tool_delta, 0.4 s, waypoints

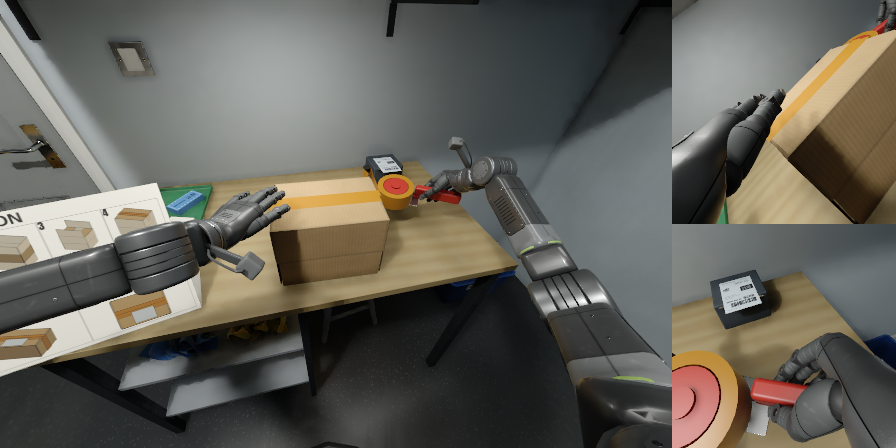R 277 442 645, -61 78 17, 41 12 90, 13, tips 14 32 124, 21 62 125, 5 59 125, -12 55 121, -27 62 109. L -142 363 363, 12 91 40, -25 41 -88, 29, tips 56 -104 74, 27 -144 97, 4 -153 102, -17 -142 101, -40 -123 85. Base. Head -15 38. Camera 557, 1 66 75, 100 -1 0

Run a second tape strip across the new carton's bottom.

R468493555496488506487t508537481i498476490m500494496r500500500l501499500 L500500500500500500499t500500500i500501500m500500500r499496495l500500500 B500500500 E500500
